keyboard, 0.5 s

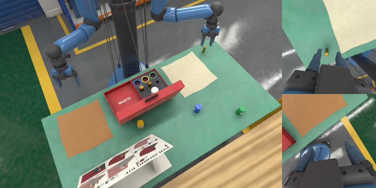R -436 901 568, 1 98 -19, -100 0 -5, 94. L 383 924 866, -1 98 -17, -100 -1 3, 44. Base. Camera 1843, -3 88 48, 100 4 0

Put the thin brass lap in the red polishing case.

L> d5 f5 w10 q1
